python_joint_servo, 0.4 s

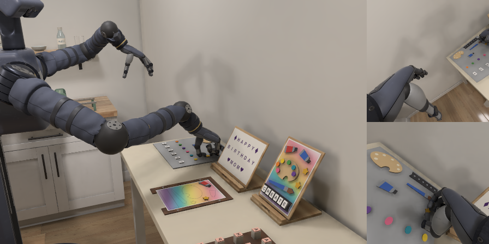R joints 59 35 -63 78 40 -63 43, 677 -210 3, 0 0 -100, 100 0 0, 5, tips 17 32 106, 18 60 108, 7 43 72, -10 40 63, -21 39 57. L joints 98 49 -71 120 72 -96 67, 498 168 280, 0 0 -100, -100 0 0, 96, tips 15 12 123, 21 -106 124, 4 -106 125, -13 -107 122, -28 -104 102. Torso joints 634. Camera 254 -1282 495, 28 91 -29, 95 -30 -4
right.servo_j([1.027, 0.605, -1.103, 1.367, 0.697, -1.105, 0.743])
right.gripper.move(0.005)
right.move_thumb(0.017, 0.032, 0.106)
right.move_index(0.018, 0.060, 0.108)
right.move_middle(0.007, 0.043, 0.072)
right.move_ring(-0.010, 0.040, 0.063)
right.move_little(-0.021, 0.039, 0.057)
left.servo_j([1.704, 0.849, -1.241, 2.093, 1.250, -1.676, 1.172])
left.gripper.move(0.096)
left.move_thumb(0.015, 0.012, 0.123)
left.move_index(0.021, -0.106, 0.124)
left.move_middle(0.004, -0.106, 0.125)
left.move_ring(-0.013, -0.107, 0.122)
left.move_little(-0.028, -0.104, 0.102)
torso.move(0.634)

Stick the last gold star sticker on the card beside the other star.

right.servo_j([1.036, 0.609, -1.098, 1.379, 0.704, -1.122, 0.741])
right.gripper.move(0.000)
right.move_thumb(0.018, 0.036, 0.104)
right.move_index(0.019, 0.056, 0.106)
right.move_middle(0.007, 0.043, 0.068)
right.move_ring(-0.010, 0.040, 0.060)
right.move_little(-0.020, 0.040, 0.055)
